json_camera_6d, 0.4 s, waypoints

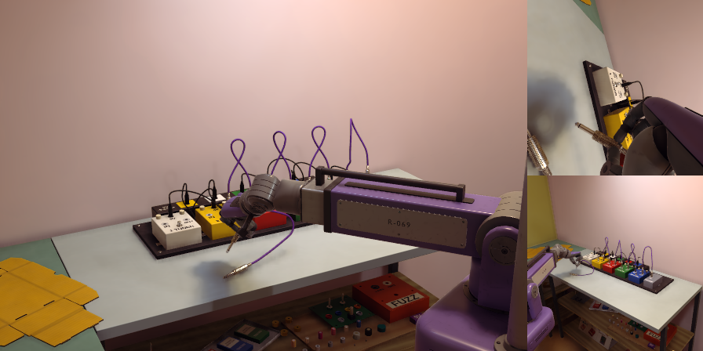R -55 139 1720, 20 64 74, -80 -33 50, 0, tips 18 37 104, 19 57 103, 7 33 70, -8 29 64, -17 31 57. Base. Camera 797, -2 -94 -34
{"arm": {"position": [-0.055, 0.139, 1.720], "rotation": [-0.563, 0.694, -0.448, -0.802, -0.330, 0.497], "gripper": 0.000, "thumb": [0.018, 0.037, 0.104], "index": [0.019, 0.057, 0.103], "middle": [0.007, 0.033, 0.070], "ring": [-0.008, 0.029, 0.064], "little": [-0.017, 0.031, 0.057]}, "base": [0.000, 0.000, 0.000]}

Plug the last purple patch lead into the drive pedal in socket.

{"arm": {"position": [-0.068, 0.102, 1.758], "rotation": [-0.429, 0.836, -0.343, -0.869, -0.278, 0.410], "gripper": 0.000, "thumb": [0.019, 0.048, 0.096], "index": [0.021, 0.047, 0.097], "middle": [0.007, 0.033, 0.069], "ring": [-0.008, 0.029, 0.063], "little": [-0.016, 0.031, 0.057]}, "base": [0.000, 0.000, 0.000]}
